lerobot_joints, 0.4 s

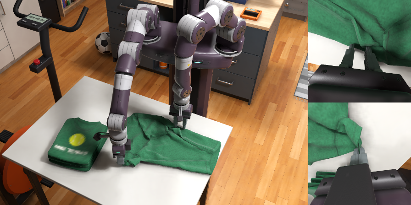R joints -4 68 29 36 0 44 -104, 597 -153 834, 6 0 -100, 95 31 6, 4. L joints -29 43 35 102 -13 0 -140, 328 42 831, -1 0 -100, -3 -100 0, 30. Torso joints 790. Base. Camera 1371 232 1984, -69 -21 -69, -28 96 -1
{"right_j1.pos": -3.9, "right_j2.pos": 68.3, "right_j3.pos": 28.8, "right_j4.pos": 35.9, "right_j5.pos": -0.2, "right_j6.pos": 43.5, "right_j7.pos": -104.2, "right_grip.pos": 4, "left_j1.pos": -29.0, "left_j2.pos": 43.4, "left_j3.pos": 35.2, "left_j4.pos": 101.6, "left_j5.pos": -12.8, "left_j6.pos": 0.2, "left_j7.pos": -139.7, "left_grip.pos": 32, "t1.pos": 790.0, "forward.pos": 0.0, "left.pos": 0.0, "turn_left.pos": 0.0}

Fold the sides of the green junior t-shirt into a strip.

{"right_j1.pos": -3.9, "right_j2.pos": 68.3, "right_j3.pos": 28.8, "right_j4.pos": 35.9, "right_j5.pos": -0.2, "right_j6.pos": 43.5, "right_j7.pos": -104.3, "right_grip.pos": 0, "left_j1.pos": -29.1, "left_j2.pos": 41.9, "left_j3.pos": 41.4, "left_j4.pos": 95.9, "left_j5.pos": -14.3, "left_j6.pos": 0.9, "left_j7.pos": -138.2, "left_grip.pos": 32, "t1.pos": 790.0, "forward.pos": -0.1, "left.pos": 0.0, "turn_left.pos": 0.0}
